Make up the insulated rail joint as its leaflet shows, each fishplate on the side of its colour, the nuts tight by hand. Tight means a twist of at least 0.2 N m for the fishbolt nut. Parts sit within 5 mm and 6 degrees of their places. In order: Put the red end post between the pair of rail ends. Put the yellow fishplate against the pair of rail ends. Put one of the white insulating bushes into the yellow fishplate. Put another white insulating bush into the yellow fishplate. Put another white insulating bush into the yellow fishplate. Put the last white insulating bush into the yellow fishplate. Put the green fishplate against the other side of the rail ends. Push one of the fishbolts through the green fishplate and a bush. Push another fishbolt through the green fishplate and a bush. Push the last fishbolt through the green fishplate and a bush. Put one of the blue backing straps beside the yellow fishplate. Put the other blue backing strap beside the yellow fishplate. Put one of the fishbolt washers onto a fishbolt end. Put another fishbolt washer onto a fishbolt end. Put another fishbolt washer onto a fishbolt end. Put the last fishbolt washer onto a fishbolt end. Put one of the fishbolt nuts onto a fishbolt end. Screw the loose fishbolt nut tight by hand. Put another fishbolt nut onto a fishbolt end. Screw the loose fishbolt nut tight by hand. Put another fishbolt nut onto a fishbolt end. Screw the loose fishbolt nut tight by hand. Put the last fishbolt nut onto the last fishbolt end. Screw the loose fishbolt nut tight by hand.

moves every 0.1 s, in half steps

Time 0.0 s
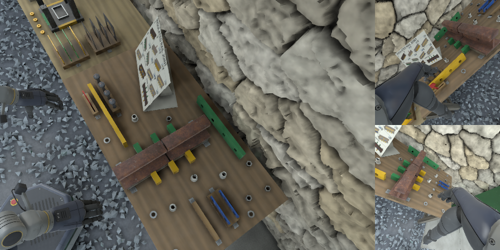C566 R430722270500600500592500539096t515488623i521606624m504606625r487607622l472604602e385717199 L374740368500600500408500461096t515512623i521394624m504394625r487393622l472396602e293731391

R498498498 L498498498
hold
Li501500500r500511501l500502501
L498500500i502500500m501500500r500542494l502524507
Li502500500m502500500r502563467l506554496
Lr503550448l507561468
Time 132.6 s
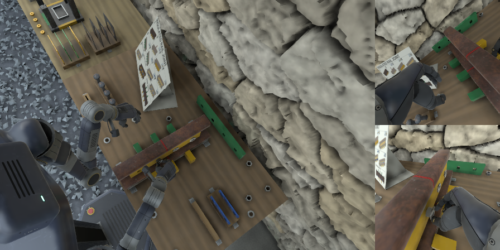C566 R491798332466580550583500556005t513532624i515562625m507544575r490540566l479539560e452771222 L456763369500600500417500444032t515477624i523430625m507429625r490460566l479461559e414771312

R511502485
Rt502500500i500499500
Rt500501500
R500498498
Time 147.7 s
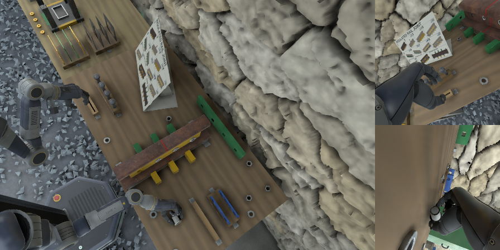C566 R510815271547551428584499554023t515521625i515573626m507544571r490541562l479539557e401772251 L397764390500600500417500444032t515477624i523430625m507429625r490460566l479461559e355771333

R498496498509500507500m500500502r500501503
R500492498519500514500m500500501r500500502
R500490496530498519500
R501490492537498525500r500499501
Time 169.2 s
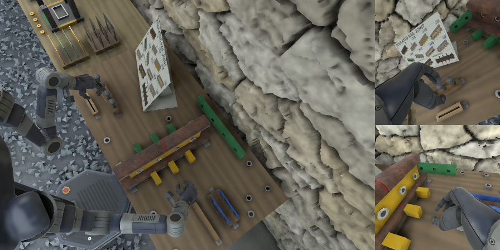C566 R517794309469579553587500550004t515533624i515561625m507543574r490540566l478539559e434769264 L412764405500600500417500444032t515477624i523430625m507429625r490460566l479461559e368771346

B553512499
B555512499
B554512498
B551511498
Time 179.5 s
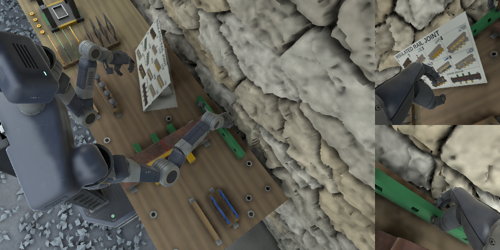C566 R566803387500600500583500555014t515532624i525561625m506561625r490540560l479539554e496751310 L443764437500600500417500445032t515477624i523430625m507429625r490460566l479461559e400771380

R498494500
R498476500
R498456500r500501498l500501498e514488495
R500436500
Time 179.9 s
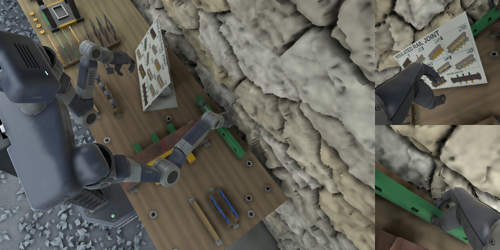C566 R566801387499600500583501555014t515532624i525561625m506562625r490541557l479541552e496750310 L444764437500600500417500445032t515477624i523430625m507429625r490460566l479461559e401771380

R498428498
R496450500r499502499
R498478500
hold
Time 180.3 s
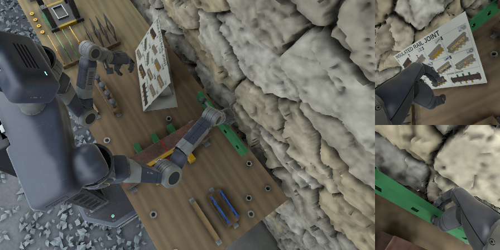C566 R566792387500600500583500555014t515532624i525561625m506562626r490542556l478541551e498749309 L443764437500600500417500445032t515477624i523430625m507429625r490460566l479461559e400771380

hold
R496470500500496500500
R494444499500492500500
R494418497500488498500
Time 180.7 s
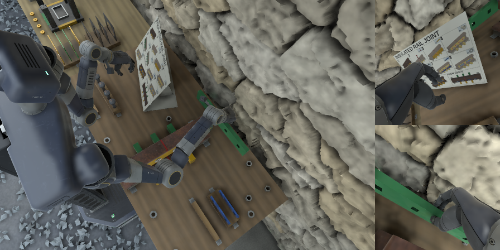C566 R566787388500600500582500558014t515532624i525561625m506561626r490543556l478541551e499748308 L444764437500600500417500445032t515477624i523430625m507429625r490460566l479461559e400771380

R490404497500484498500
R490394499500482500500
R492394497500484500500
R490394497500484500500e532458501
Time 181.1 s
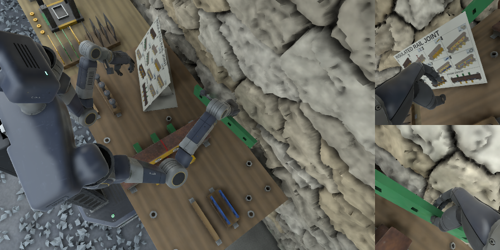C566 R565767387501600500574499567014t515532624i525561625m506561626r490543556l478541551e504742308 L444764437500600500417500445032t515477624i523430625m507429625r490460566l479461559e400771380

R486396497500482500500e532454501
R473400493500478500500e526460499
R457410488500474500500e518470494
R434430484500470500500e509488487
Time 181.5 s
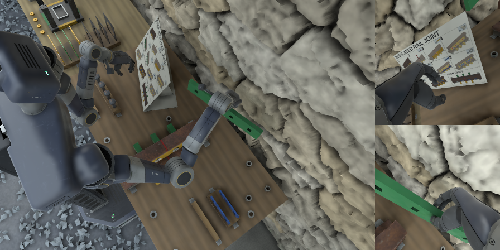C566 R559747386501600500562499579014t515532624i525561625m506561626r490543556l478541551e509735306 L444764437500600500417500445032t515477624i523430625m507429625r490460566l479461559e401771380

R418448480500466502500e500504482
R407472477498466502500e492516479
R405486477498466500500e486524479
R403494475498466500500t504529488m499486493e482530480
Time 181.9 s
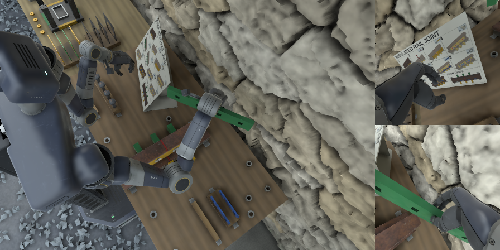C566 R540741381501600500539500592014t515532624i525561625m506561626r490543556l478541551e507738302 L444764437500600500417500445032t515477624i523430625m507429625r490460566l479461559e401771380

R403494475500468502500e482528482
R403494475500468502500e482524484
R401496478498468502500e485522489
R401496478498468502500e487520489
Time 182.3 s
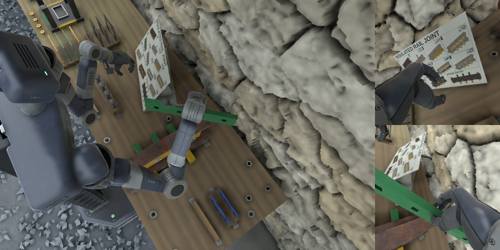C566 R520741376501600500516500599014t516532624i525561625m506561625r490543556l478541551e503744298 L444764437500600500417500445032t515477624i523430625m507429625r490460566l479461559e401771380

R403496477500468502500
R403496475500468502500
R403500475498466502500e494510479
R409516477498464500500e491510473
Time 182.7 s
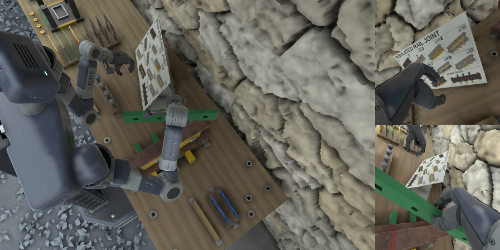C566 R499741371501600500490500600014t516532624i525561625m506561625r490543556l478541551e500748295 L444764437500600500417500445032t515477624i523430625m507429625r490460566l479461559e401771380

R420534480498464502500e474530478
R434556486500466502500e452546481
R453574491500470502500e438550478
R471584493498474502500e433550476
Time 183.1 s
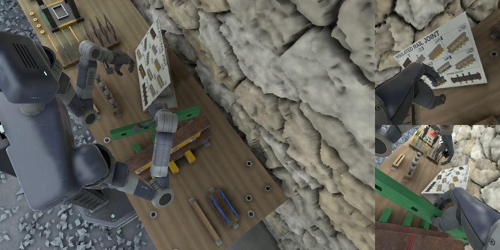C566 R485752368501600500468500595014t516532624i525561625m506561625r490543556l478541551e489757290 L444764437500600500417500445032t515477624i523430625m507429625r490460566l479461559e401770380

R483588496500476500500e434542478
R490588497500478500500e436534482
R490584497500478500500e442528488
R492574497500484500500e451522493
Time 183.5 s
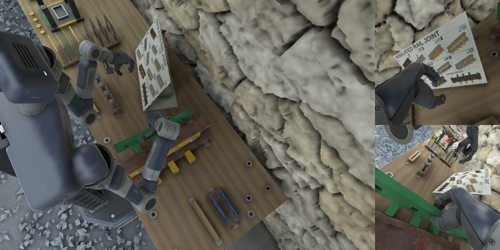C566 R482775367500600500449500586014t516532624i525561625m506561625r490543556l478541551e474765287 L444764437500600500417500445032t515477624i523430625m507429625r490460566l479461559e401770380

R494560499500492500500e459516494
R496540498e472510497
R496522498
R496506498
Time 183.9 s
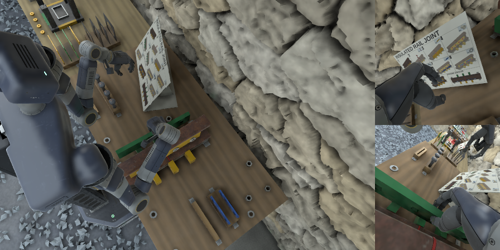C566 R482787367500600500446500584014t516532624i525561625m506561625r490543556l478541551e466768286 L444764437500600500417500445032t515477624i523430625m507429625r490460566l479461559e401771380

hold
hold
R498492498
hold
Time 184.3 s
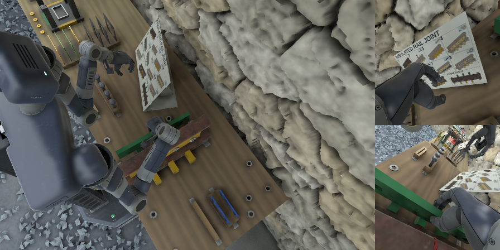C566 R481787367500600500446500584014t516532624i525561625m506561625r490543556l478541551e465768286 L444764437500600500417500445032t515477624i523430625m507429625r490460566l479461559e401771380

hold
R498492496
hold
hold
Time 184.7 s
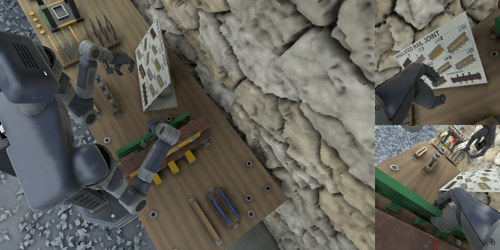C566 R482787367500600500446500584014t516532624i525561625m506561625r490543556l478541551e465768286 L444764437500600500417500445032t515477624i523430625m507429625r490460566l479461559e401771380

hold
R500504500502496498500
R500512500
R498512498502498498500
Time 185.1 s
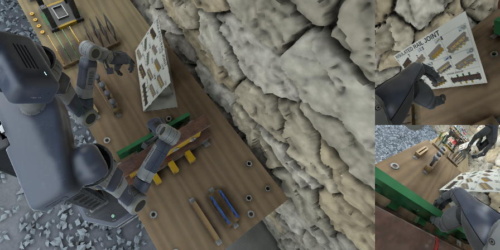C566 R482789367501600501445500584014t516532624i525561625m506561625r490543556l478541551e464769286 L444764437500600500417500445032t515477624i523430625m507429625r490460566l479461559e401771380

R498506498
hold
hold
Ri496484494m500487494
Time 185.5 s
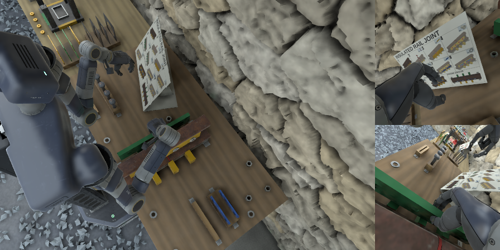C566 R482791367502600501445500583014t516532624i525561625m506561625r490543556l478541551e462769286 L444764437500600500417500445032t515477624i523430625m507429625r490460566l479461559e401771380

hold
R496498498t503523492i497488496m500490496
Rt501508498i500496499m499496499
R498496498t500499500i501500500m499501500
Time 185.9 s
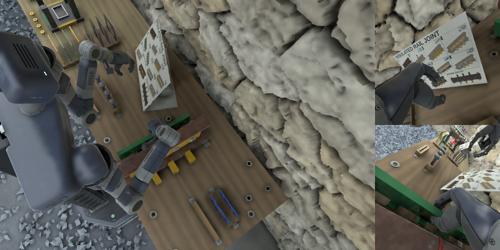C566 R482791367502600502445500583015t516531624i524562626m507562626r490543556l478541551e462769286 L444764437500600500417500445032t515477624i523430625m507429625r490460566l479461559e401771380

Rt500498500i501502500m499502500
Rt500497499i501503499m500503499
Rt500497500i500504500m500504500
Rt500493500i500507500m500507500r500498504l500500503
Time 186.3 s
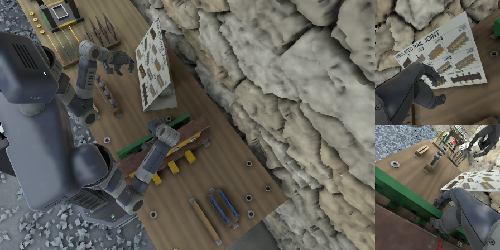C566 R482791367502600502445500583021t516528624i525565625m506565625r490543556l478541551e462769286 L443764437500600500417500445032t515477624i523430625m507429625r490460566l479461559e401771380

Rt500495500i499506500r500499504l500499503
Rt499497500i499503500r500498507l501498506
Rr500500504l500499504
Rr500500503l500500503
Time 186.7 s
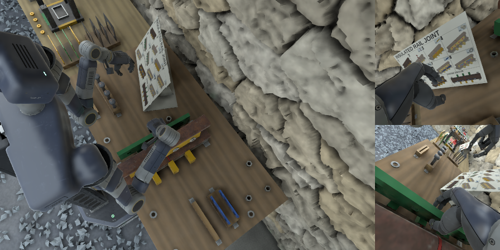C566 R482791367502600501445500583032t515523624i524570626m506571626r490541562l478540557e462769286 L443764437500600500417500445032t515477624i523430625m507429625r490460566l479461559e401771380

Rr500500502l500500502
Rr500500502
hold
Rr500500501l501500501
Rr500499501 Li500499501
Lt500504501i500494502m499504498
Rr500499501 Lt500514502i498483503m498517486
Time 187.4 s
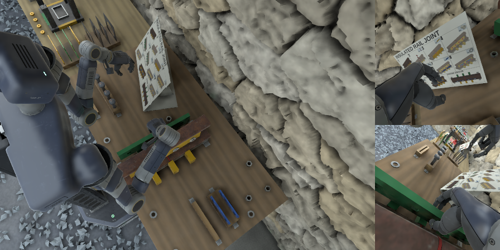C566 R482791367502600501445500583032t515523624i524570626m506571626r490540565l479539559e462769286 L443764437500600500417500445034t515478625i523428626m506430625r490460566l479461559e401771380

Lt499526501i494473500m499526467
Lt500529498i493473497m500519462
Lt500521497i494482496m501508470
Lm501502482
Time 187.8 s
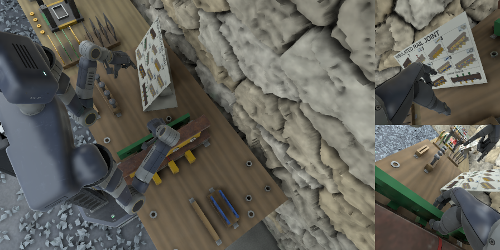C566 R482791367502600501445500583032t515523624i524570626m506571626r490540566l479540559e462769286 L443764437500600500417500445067t515508624i517397625m505455584r490460566l479461559e401771380

hold
Lm500501495
R498496500 L500500496t500497501i499504501
R498478500 L506508481496500496500t500488501i499512501m500500499
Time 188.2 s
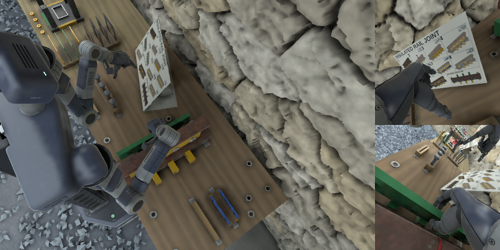C566 R482791367502600501445500583032t515523624i524570626m506571626r490540566l479540559e463769286 L444764437500600500417500445070t515512623i515396624m506457575r490460566l479461559e401771380

R500456496 L517520464491500495500t500485501i500512501
R509434485500512500500 L527534445487500491500i500509499
R520420474500526500500 L537542428485500487500t500494500i500504500m500500499
R528418461500538500500 L538546422481500486500t500498500i500501500m500499500
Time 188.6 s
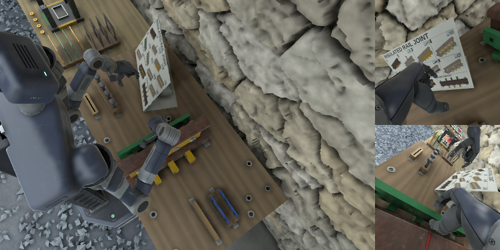C566 R484780365502600501450500587032t515523624i524570626m506571626r490540566l479540559e469767285 L449769428505600493417500445048t515497624i515411625m506457575r490460566l479461559e377772385

R537424452500546500500 L538548420479500486500
R541428450500550502500 L540550418481498486500
R543432447498550502500e528484479 L540550418481498486500
R543440447498550502500e528482477 L540548420481500486500m500501500
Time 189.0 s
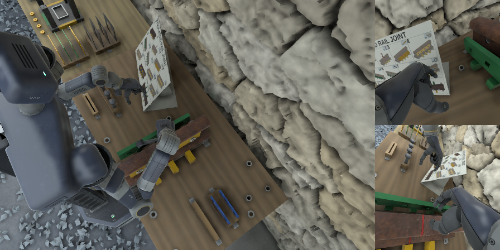C566 R493761353502600501488499599032t515523624i524570626m506571626r490540566l479540559e472765282 L459782407516596476417500444047t515495624i515411626m506456575r490460566l479461559e359767394

R541452450500550500500e523482470 L540548420481500486500
R539468450500550500500e514482456 L540548420481500486500
R539482450500550500500e501482452 L540548422482500486500
R541496450500550500500e481496468 L538548422482500486500
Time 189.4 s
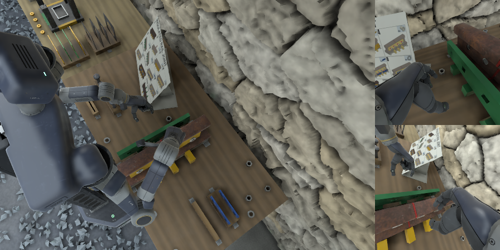C566 R503753342501600501527499596032t515523624i524570626m506571626r490540566l479540559e475761273 L469792389525589463417500444047t515495624i515411626m506457575r490460566l479461559e357766397

R541508450500550502500e465510489 L537546424481500486500
R539520452500550502500 L530538439485500489500
R539528452498550500500 L522526458489498493500
R539532452498550500500 L510512479
